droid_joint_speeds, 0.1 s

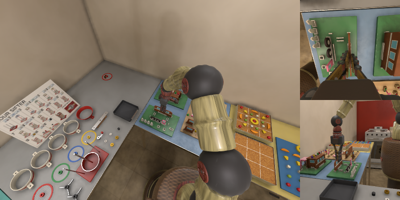R joints -20 27 30 87 1 36 -55, 586 210 83, 0 1 -100, 97 -26 0, 6. Torso joints 273. Base. Camera 50 210 935, 57 12 -81, 21 -98 0

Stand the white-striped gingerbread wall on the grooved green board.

[0.00, 0.00, 0.00, 0.00, 0.00, 0.01, 0.00, 0.88, 0.000, 0.000, 0.000, 0.00]
